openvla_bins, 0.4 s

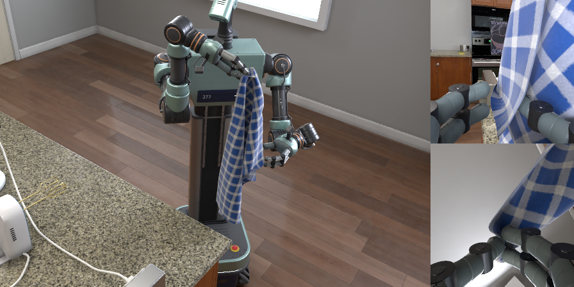R 87 -215 1325, 84 54 -2, -9 19 98, 0, tips 0 -6 146, 12 8 147, -12 6 147. L 162 49 1479, -74 35 -58, -67 -45 59, 24, tips 0 21 145, 12 -20 147, -12 -20 147. Camera 2061, 6 -82 -56

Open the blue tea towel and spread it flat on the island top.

128 128 128 128 128 128 0 128 128 128 128 128 128 128 128 128 128 128 128 128 128 128 21 128 124 128 128 133 128 128 133 128
